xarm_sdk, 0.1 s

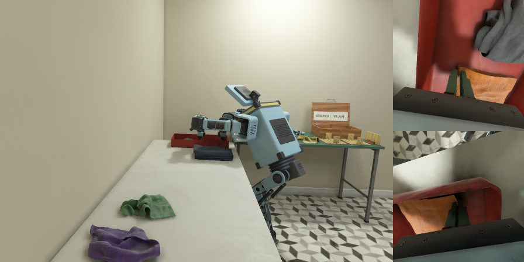R 390 92 26, 8 -10 -99, -68 72 -13, 3. L 541 232 25, 14 -3 -99, 68 -72 12, 8. Base. Camera -1132 1973 597, 69 -70 -19, -71 -70 3
right.set_servo_cartesian([390.2, 91.9, 26.1, -172.5, -0.5, -137.0])
right.set_gripper_position(24)
left.set_servo_cartesian([541.3, 232.2, 25.1, 173.2, -4.4, 43.8])
left.set_gripper_position(64)
base.move(0.0, 0.0, 0.0)

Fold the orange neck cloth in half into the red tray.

right.set_servo_cartesian([387.7, 93.8, 27.2, -174.8, -0.6, -136.9])
right.set_gripper_position(194)
left.set_servo_cartesian([539.8, 234.5, 26.2, 175.5, -4.4, 43.6])
left.set_gripper_position(196)
base.move(0.0, 0.2, 0.0)
